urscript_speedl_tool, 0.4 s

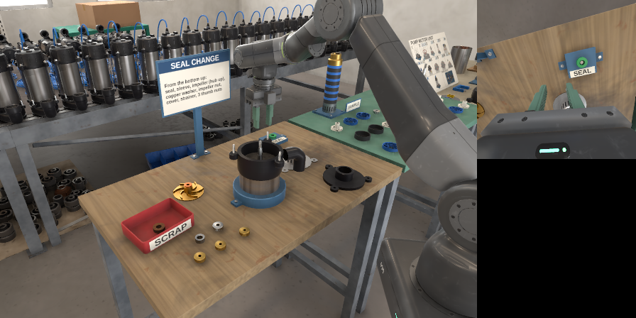R 76 436 1031, 0 100 0, 85 1 52, 39. Camera 534, 0 49 87, 100 1 0

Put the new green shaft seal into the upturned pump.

speedl(in_tool([0.073, 0.145, 0.085, 0.00, 0.00, 0.08]), a=5)
rq_move(165)
